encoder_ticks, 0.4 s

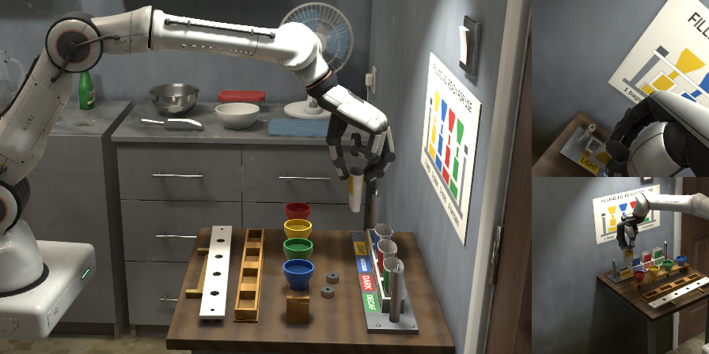R joints -14 25 73 -21 54 -3, 766 181 187, -2 0 -100, 99 10 -2, 27, tips 20 42 176, 34 90 178, 9 92 177, -14 58 86, -30 57 78. Torso joints 375. Base. Camera 754 -1206 694, -12 93 -35, 99 13 1
1886,2331,2880,1807,2662,2017,27,20,42,176,34,90,178,9,92,177,-14,58,86,-30,57,78,375,0,0,2048

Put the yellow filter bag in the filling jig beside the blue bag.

1898,2442,2790,1823,2622,2020,24,20,44,176,34,89,177,9,91,177,-15,58,86,-30,57,77,375,0,0,2048
